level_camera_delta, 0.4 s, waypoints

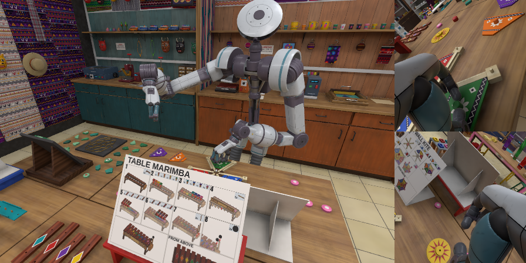R -212 380 951, 0 100 0, 15 0 -99, 16, tips 24 33 133, 26 83 135, 9 54 93. L 146 721 1057, -6 100 -3, 89 7 45, 7, tips 24 -38 133, 27 -75 135, 9 -56 78. Base. Camera 1536, 0 43 90, 100 -1 0

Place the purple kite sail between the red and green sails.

R500500500500500500501t500500500i500500500m500500500 L469462510500516498509t500505500i498491500m500501512 B500500500
